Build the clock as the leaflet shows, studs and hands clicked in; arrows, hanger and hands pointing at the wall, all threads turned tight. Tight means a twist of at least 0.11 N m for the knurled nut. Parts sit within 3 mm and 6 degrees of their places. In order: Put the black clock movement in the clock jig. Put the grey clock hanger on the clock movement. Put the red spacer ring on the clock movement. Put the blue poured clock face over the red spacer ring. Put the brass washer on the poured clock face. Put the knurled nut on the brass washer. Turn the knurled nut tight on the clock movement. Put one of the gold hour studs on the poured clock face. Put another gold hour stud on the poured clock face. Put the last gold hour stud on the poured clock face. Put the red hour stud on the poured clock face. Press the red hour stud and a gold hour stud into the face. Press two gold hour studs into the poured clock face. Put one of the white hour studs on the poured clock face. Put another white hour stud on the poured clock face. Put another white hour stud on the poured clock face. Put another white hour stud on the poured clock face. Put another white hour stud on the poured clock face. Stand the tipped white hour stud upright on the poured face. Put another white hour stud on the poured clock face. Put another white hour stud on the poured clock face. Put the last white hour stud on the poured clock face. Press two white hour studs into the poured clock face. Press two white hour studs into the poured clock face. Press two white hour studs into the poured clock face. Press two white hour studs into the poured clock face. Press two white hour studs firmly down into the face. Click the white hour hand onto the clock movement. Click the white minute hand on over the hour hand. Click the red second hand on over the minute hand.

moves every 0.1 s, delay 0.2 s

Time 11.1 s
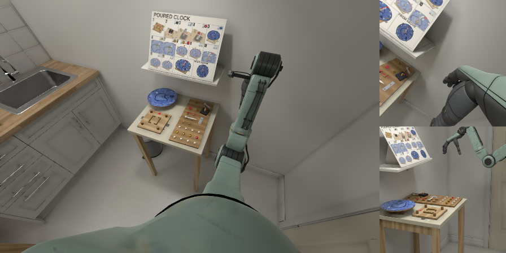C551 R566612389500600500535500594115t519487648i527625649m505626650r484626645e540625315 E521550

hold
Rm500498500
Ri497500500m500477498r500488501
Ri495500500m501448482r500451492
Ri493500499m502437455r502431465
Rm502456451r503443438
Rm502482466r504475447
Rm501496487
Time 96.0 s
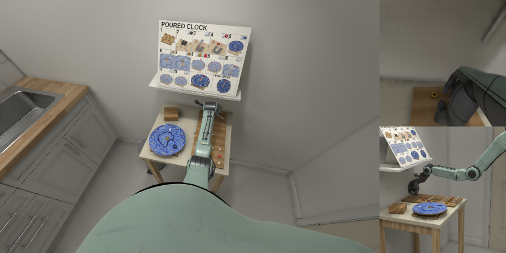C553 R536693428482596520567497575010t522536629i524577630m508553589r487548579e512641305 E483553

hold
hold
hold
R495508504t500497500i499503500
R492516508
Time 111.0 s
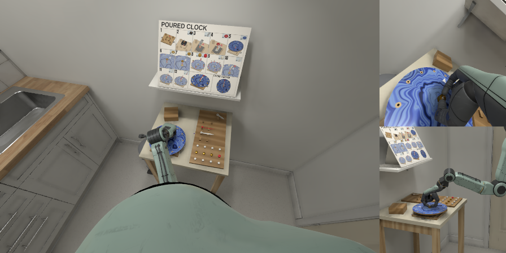C553 R467691374500600505530495595005t522538628i525571631m508554576r487552568e492661263 E483553

R499501499499538499500
R499501500499541499500
R499501500499540499500
R499500500499534499500
R499500500499524499500
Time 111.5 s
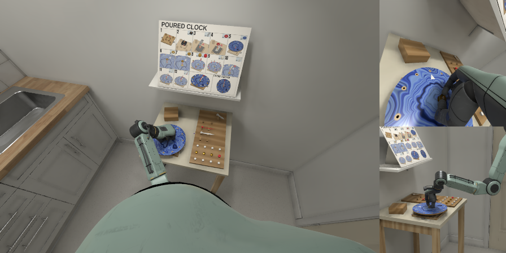C553 R467691373503600503586495552005t522538628i525571631m508554576r487552568e482656276 E483553

R500500500499512500500
hold
hold
Rt501505498i500495498
Rt500502499i500498499
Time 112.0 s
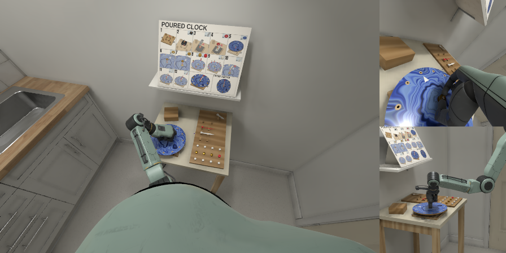C553 R467691373504600502597495525005t522538628i525571631m508554576r487552568e476651285 E483553

Rt500499500i501500500
Ri501501500
Rt500499500i500501500
Rt500499500i499501500
Rt500497500i499503500
Rt500496500i499504500
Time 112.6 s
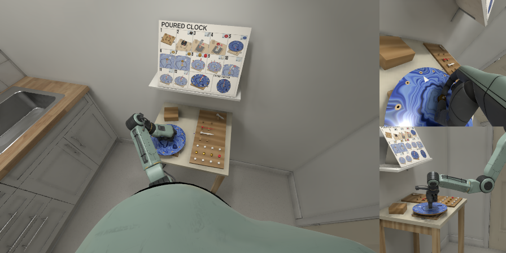C553 R467691373505600502597495525008t522536629i525572631m508554576r487552568e476651285 E483553

Ri500503500
Rt501500500i500503500m500499506r500498505
R500500500500498500500t500503500m500498509r500497508
R500499500500487500500m500498509r500497508
R501498500500473500500m500500507r500499506
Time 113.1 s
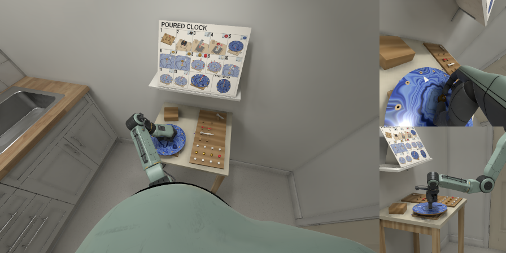C553 R467691373505600502597495525013t522533629i524577631m508553580r487551571e476651285 E483553

R501498500500464500500r500500504
R501499500500460500500
R501500501500459500500m500500501
R501500502501461500500
R500500502501463501500
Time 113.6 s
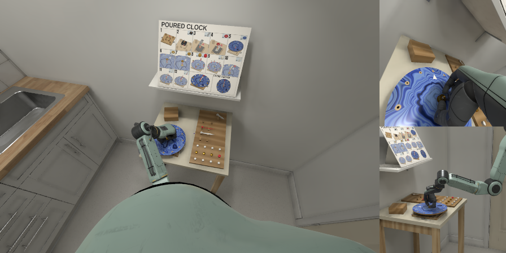C553 R467691373503600503561496579010t522535629i524578631m508552589r487549579e486658270 E483553

R500500501501465501500r500499501
R500500501501467501500
R500500501501468501500
R500500501500469501500
R500500501500469501500
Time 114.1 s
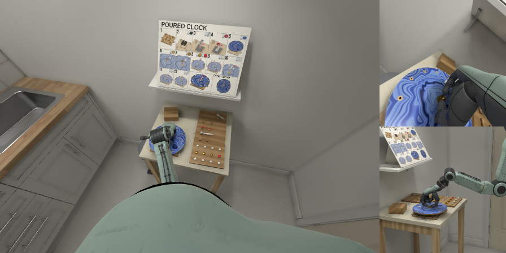C553 R467691374501600505506495600010t522535629i524578631m508552589r487548580e493661263 E483553

R499500501500469501500
R499500501500469500500
R500500501500468500500
R500500501500466501500
R499500501499465501500
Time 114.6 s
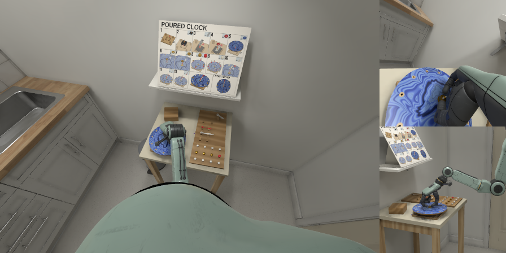C553 R466691374498600504443495582010t522535629i524578631m508552589r487548580e497660268 E483553

R499500501499463500500
R499500500499461500500
R499500500499461501500
R499500500499465501500
R499501500499472500500
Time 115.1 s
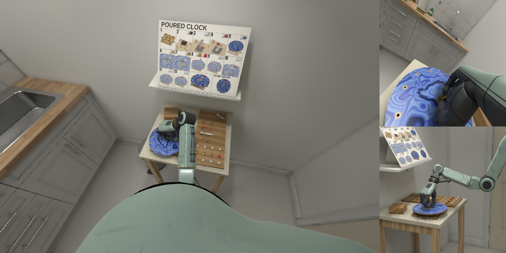C553 R465691374496600502405495532010t522535629i524578631m508552589r487548580e499655282 E483553

R499501500499484500500
R500500499500494500500
R500500499500499500500
hold
Rt500501500i499498499
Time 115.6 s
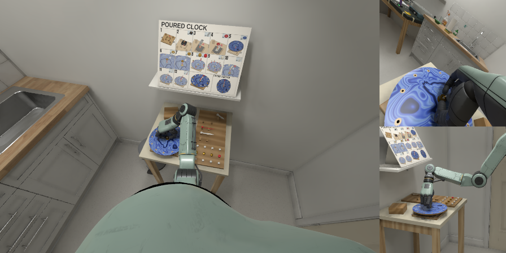C553 R465691374495600500400495497010t522535629i524578631m508552589r487548580e499649295 E483553

Rt500505500i500495500
Ri500495500
Rt500499500i500495500
Ri500495500
Rt500501499i500498499r500500499
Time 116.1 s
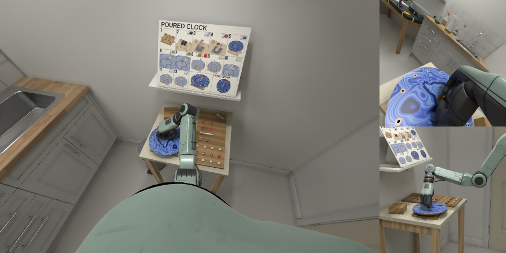C553 R465691374495600500400495498006t522537629i524573631m508552589r487548580e499649295 E483553

Rt501505498i501497498m500500497r500500497
Rt501508497i501496497m500500496r500500496
R501500500500502500500m500500496r500500496
R501500500500515500500t501507498i501494498m500500496r500500496
R500500500500528499500i501494497m500500496r500500497
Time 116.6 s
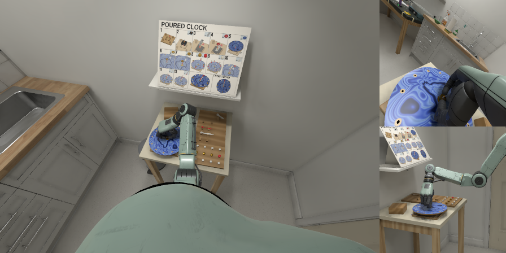C553 R465691374495600500400495498005t522537628i524571630m508552586r487548577e499649295 E483553

R501500499500536499500m500500496r500500497
R501500499500540500500m500500496r500501497
R501501500501540500500
R501501500501537500500m500500497r500501497
R501500499501535500500
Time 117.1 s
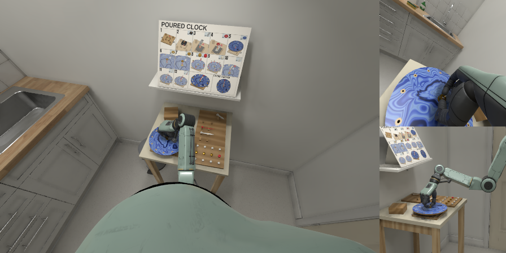C553 R466691374496600502416496555004t522538628i524571630m508552579r487549571e499656280 E483553

R501501499501534500500i501495498m500501498r500501498
R501501500501533500500
R500500499500532499500m500502499r500502499
R500500499500531499500
R500501500500531500500
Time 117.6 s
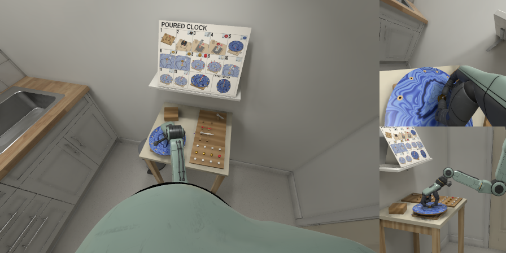C553 R467691374498600504467495594004t522538628i525571630m508553576r487550568e496661264 E483553

R500501499500531500500
R500501499500531499500
R500501500500532499500
R500501499500534499500
R500501499499536499500
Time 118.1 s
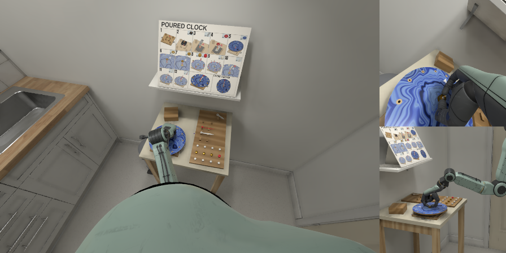C553 R467692374500600505525495597005t522538628i525571630m508554576r487552568e492661263 E483553

R500501499499538499500
R499501499499540499500
R499500499499541499500
R499500499499536499500
R500500500499529499500
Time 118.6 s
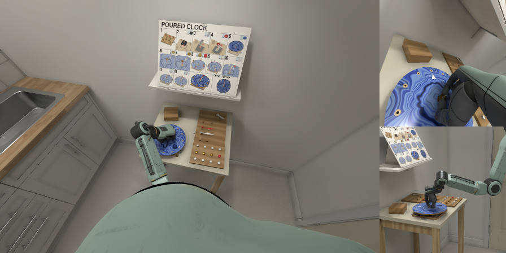C553 R467692373503600504582495556005t522538628i525571630m508554576r487552568e483657274 E483553

R500500500499516500500
R500500500499505500500
hold
R500500500499500500500
Rt501505498i500496498
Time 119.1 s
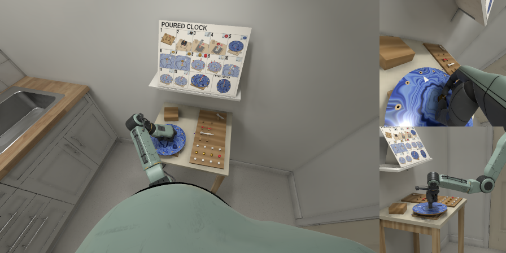C553 R467691373505600502597495525005t522538628i525571630m508554576r487552568e476651285 E483553

Rt500502499i500499499
Rt500499500i500501500
hold
Rt500499500i500501500
Rt500499500i500501500
Rt500497500i500503500
Rt501496500
Rt501497500i500503500m500500501r500499501
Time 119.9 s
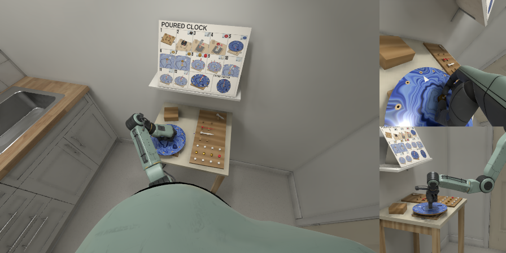C553 R467691372505600501597495525008t521536628i524573630m508554576r487552568e476651285 E483553

Rt500501500i499502500m500499506r500498506
R500500500500498500500t500502500i499502500m500498509r500497508
R500499500500485500500m500498509r500498508
R501498500500472500500m499500507r500499506
R501498500500463500500
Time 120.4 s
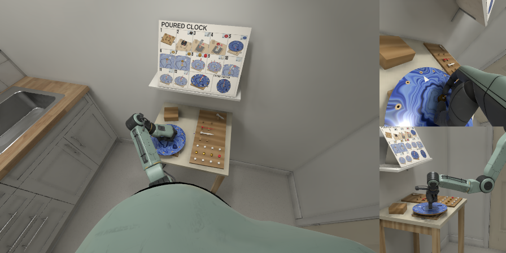C553 R467692373505600501596495526011t522534628i523577630m508553582r487549573e476651285 E483553

R501499501500459500500
R501500501501459500500m500500501
R501501502501462501500m500500501r500500501
R500500501500464501500
R500500501500465501500
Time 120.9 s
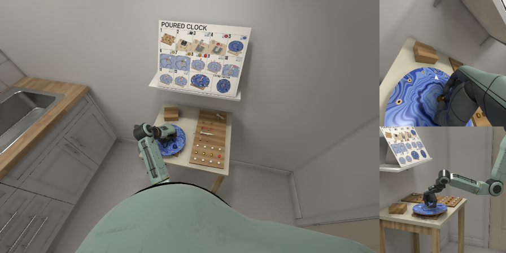C553 R467691373504600503559495580011t522535628i523578631m508553589r487548579e486659270 E483553

R500500501501467501500
R500500501501469501500
R500500501500469501500
R500500501500469501500
R499500501500469501500
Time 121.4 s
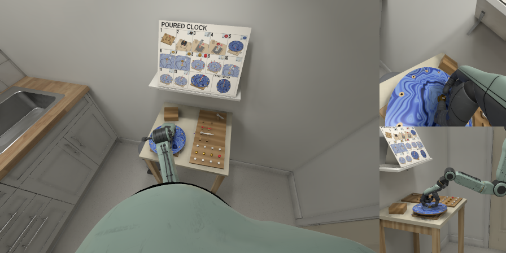C553 R467691374500600504499496600011t522535628i523578631m508553589r487548580e494661262 E483553

R499500501500469501500
R500500501500468500500
R500500501500466500500
R499500501500465501500
R499500501499463501500
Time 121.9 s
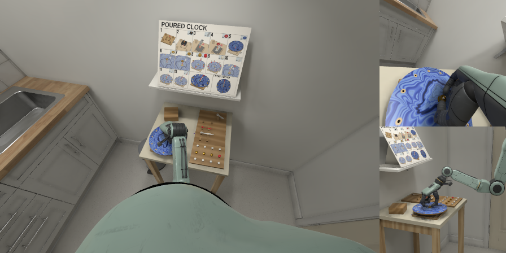C553 R466691374498600504442495582011t522535628i523578631m508553589r487548580e497660268 E483553

R499500501499460500500
R499499500499460500500
R499500500499466500500
R499502500499473500500
R499503499499485500500
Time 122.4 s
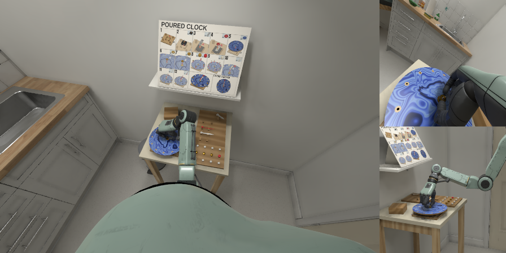C553 R465691374496600502403495523011t522535628i523578631m508553589r487548580e499653287 E483553

R500504499
R500504499
R500503500
Rt500500501
hold
